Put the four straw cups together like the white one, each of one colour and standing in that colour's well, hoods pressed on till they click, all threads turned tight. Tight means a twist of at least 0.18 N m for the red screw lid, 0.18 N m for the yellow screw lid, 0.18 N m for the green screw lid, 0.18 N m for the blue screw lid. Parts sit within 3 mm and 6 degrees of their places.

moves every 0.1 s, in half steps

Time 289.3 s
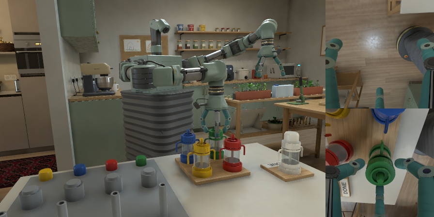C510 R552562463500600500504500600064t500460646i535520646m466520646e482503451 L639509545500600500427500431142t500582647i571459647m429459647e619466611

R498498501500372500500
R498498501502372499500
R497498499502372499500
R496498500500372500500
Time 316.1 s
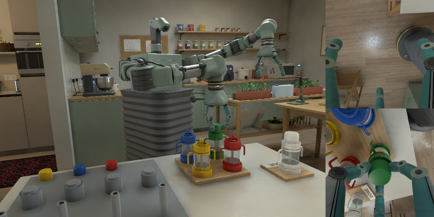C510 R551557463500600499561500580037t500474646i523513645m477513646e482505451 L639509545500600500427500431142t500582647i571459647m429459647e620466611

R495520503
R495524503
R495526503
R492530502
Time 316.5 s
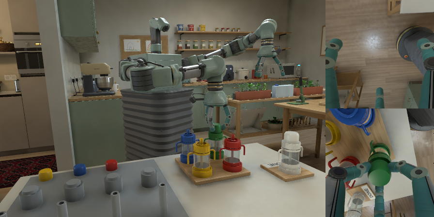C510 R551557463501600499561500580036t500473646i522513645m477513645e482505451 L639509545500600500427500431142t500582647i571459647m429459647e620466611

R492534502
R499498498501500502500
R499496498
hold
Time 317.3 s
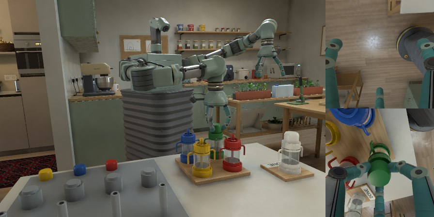C510 R551557463500600499560500580036t500473646i522512644m476513646e482505451 L639509545500600500427500431142t500582647i571459647m429459647e620466611

hold
R497500499t500532482i464480475m538478472
R496504500t500533481i463479473m540477470
R494508501
R495514503t500533481
R495518503
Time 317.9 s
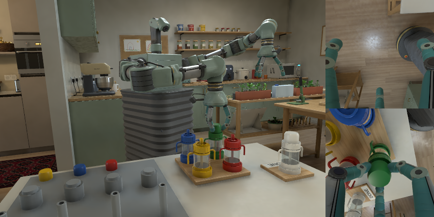C510 R551558463501600499560500580036t500474646i521512644m477514646e482505451 L639509545500600500427500431142t500582647i571459647m429459647e620466611

R495522503501500502500
R495526503
R493530504
R493534504
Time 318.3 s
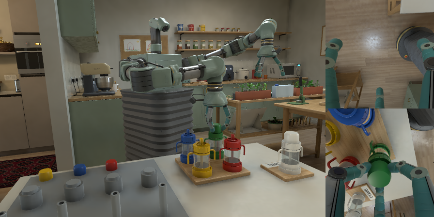C510 R551558463501600499561500580036t500474645i521512644m477513645e482506451 L639509545500600500427500431142t500582647i571459647m429459647e620466611

R491538505
R491542505
R491544505
R490542503
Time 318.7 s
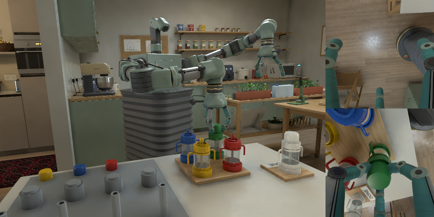C510 R551559463502600499561500579036t500474645i520512643m477514645e481507451 L639509545500600500427500431142t500582647i571459647m429459647e620466611

R490546503
R489550504i465480475
R499500498500500500500
R499498498502500503500
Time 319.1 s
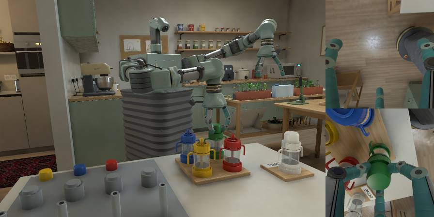C510 R551559463503600498561500579036t500474645i520512643m476514645e481507451 L639509545500600500427500431142t500582647i571459647m429459647e620466611

R499500498
hold
hold
hold
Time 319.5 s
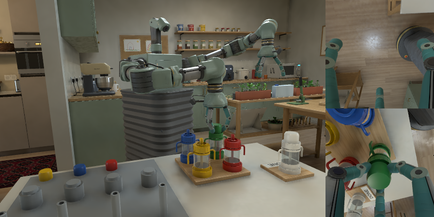C510 R551559463501600499561500579036t500474645i521512643m477515645e481506451 L639509545500600500427500431142t500582647i571459647m429459647e620466611

hold
hold
R497498499500500500500
hold
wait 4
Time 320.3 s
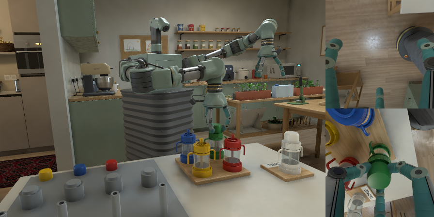C510 R551559463501600499561500579036t500474645i521512644m477515645e481506451 L639509545500600500427500431142t500582647i571459647m429459647e620466611

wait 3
Rt500518493i480489490m522486489
R496502500501500502500t500499500i499500500m501500500
R496502500502498503500t500499500i501500500m499501500
Rt500498500i502501500m498501500
hold
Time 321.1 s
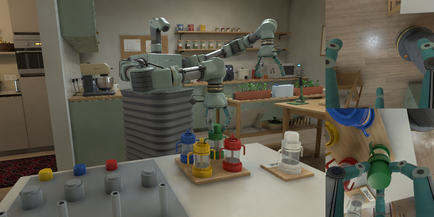C510 R551559463500600500560500580042t500471646i524514644m475516645e481506451 L639509545500600500427500431142t500582647i571459647m429459647e620466611

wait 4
Rm499500501
R498490501
R497472502
R490450499500502500500
R476430498500506500500
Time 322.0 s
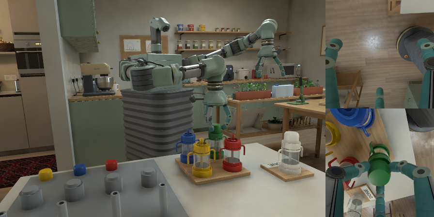C510 R551556463500600500560500580043t500471646i524514644m473517646e481504451 L639509545500600500427500431142t500582647i571459647m429459647e620466611

R449432493500510500500
R417444488500516500500t500499500
R388466482500520500500t500498500i502501501m499500500
R371484481500522500500t500498500i503502501
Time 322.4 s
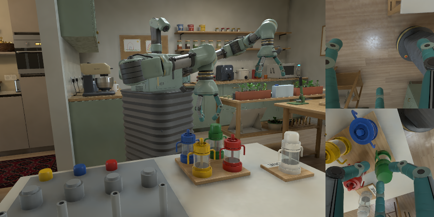C510 R539546461500600500567500574043t500470646i524514644m473516646e470498448 L639509545500600500427500431142t500582647i571459647m429459647e620466611

R365502479500522500500t500498501i504502502
R363514480501524502500t500498501m499500501
R365520479501524502500i502501501m499500500
R365526479501524502500m499500500
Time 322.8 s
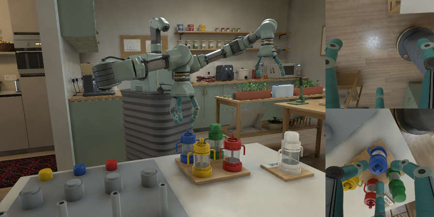C510 R515547457500600500577500564049t500467647i528516646m472517647e446500447 L639509545500600500427500431142t500582647i571459647m429459647e620466611

R368530480500522500500
R369534482500522500500
R371538481500524500500
R371540481500524500500
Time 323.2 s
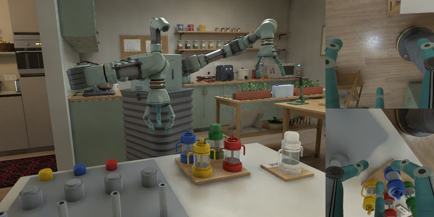C510 R492553454500600500585500553049t500467647i528516646m472517646e422502453 L639509545500600500427500431142t500582647i571459647m429459647e620466611

R371544481501524502500
R373546481500522500500
R376548482500524500500
R377550484500522500500
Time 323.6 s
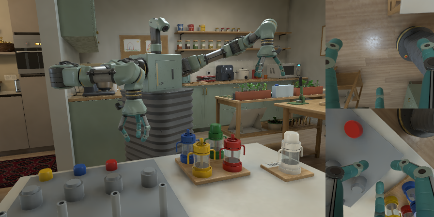C510 R469562450500600500592500540049t500467647i528516646m472517646e400500464 L638509545500600500427500431142t500582647i571459647m429459647e620466611

R386548483500522500500
R400546484498518501500
R421540488498514501500
R443532494
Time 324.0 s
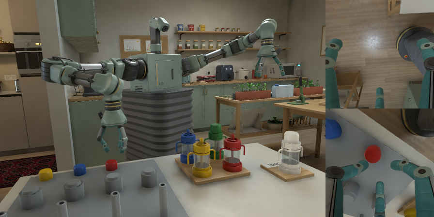C510 R451571447500600500596500529049t500467647i528516646m472517646e388494474 L638509545500600500427500431142t500582647i571459647m429459647e620466611

R464520498500504500500
R484508500
hold
hold
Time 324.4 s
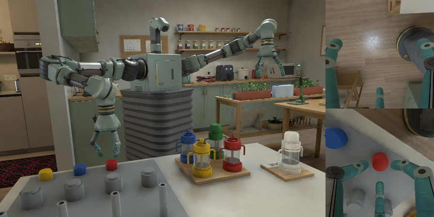C510 R446574446500600500596500527049t500467647i528516646m472517646e386492476 L639509544500600500427500431142t500582647i571459647m429459647e620466611

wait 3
R504496502
hold
hold
R499498503
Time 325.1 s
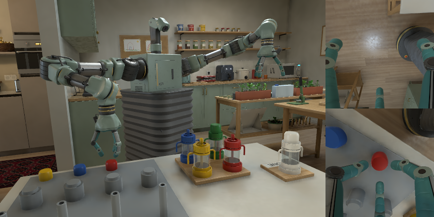C510 R447574446500600500596500527049t500467647i528516646m472517646e386492476 L639509545500600500427500431142t500582647i571459647m429459647e620466611

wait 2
R499516503
R499534503
R501548502
R501548502
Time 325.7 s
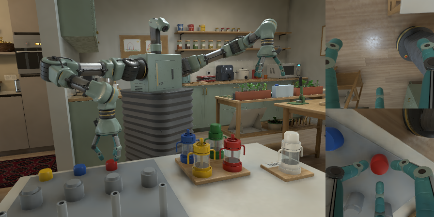C510 R447579446500600500596500527049t500467647i528516646m472517646e387494475 L639509545500600500427500431142t500582647i571459647m429459647e620466611

R501540502
R499530503
R498516501
hold
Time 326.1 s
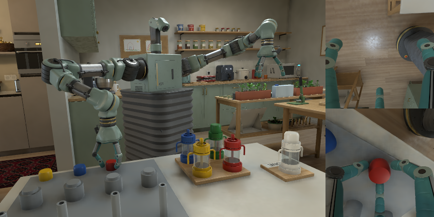C510 R447585446500600500596500527049t500467647i528516646m472517646e389495473 L638509544500600500427500431142t500582647i571459647m429459647e620466611

R499498503
hold
hold
Rt500504500i497498500m503498500
Rt500508500i494497500m507496500
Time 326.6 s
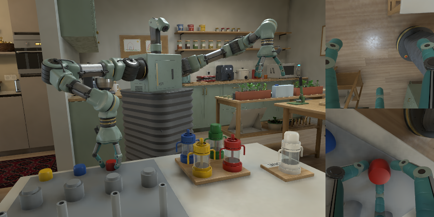C510 R447585446500600500596500527046t500470647i527515646m473516646e389496473 L639509545500600500427500431142t500582647i571459647m429459647e620466611

Rt500504499i495498499m505497499
Rt500503500i498499500m502499500
Rt500504499i496497499m504498499
Rt500508498i492495497m509495497
Rt500510496i487492495m513492495
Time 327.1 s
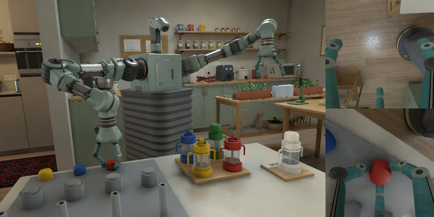C510 R447585446500600500596500527040t500473647i524514646m476515647e389495473 L638509545500600500427500431142t500582647i571459647m429459647e620466611

Rt500510496
Ri488493495
hold
hold
R504478502
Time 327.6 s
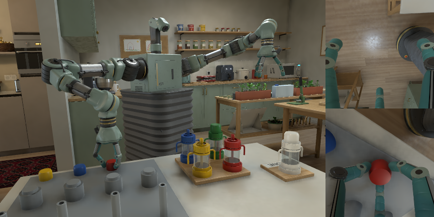C510 R447585446500600500596500527038t500474646i524514646m476514646e389495473 L638509545500600500427500431142t500582647i571459647m429459647e620466611

R512454500500498500500
R537430497500494500500
R564420495500486500500
R594420491500480500500
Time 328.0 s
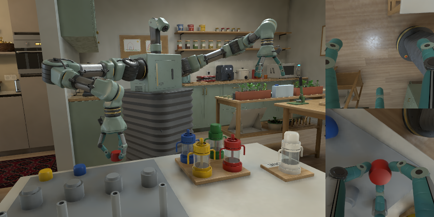C510 R454574446500600500595500532038t500474646i524514646m476514646e390496472 L638509545500600500427500431142t500582647i571459647m429459647e620466611

R610424489500478500500
R620434488500478500500e593536429
R624440490500478500500
R627444491500478500500
